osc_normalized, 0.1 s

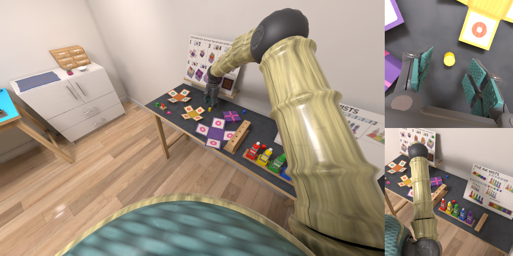R 910 46 62, 0 0 -100, 69 72 0, 63. Camera 129 16 623, 67 14 -73, 21 -98 0

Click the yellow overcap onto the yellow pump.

[0.008, 0.004, 0.001, 0.000, 0.000, 0.000, -0.12]
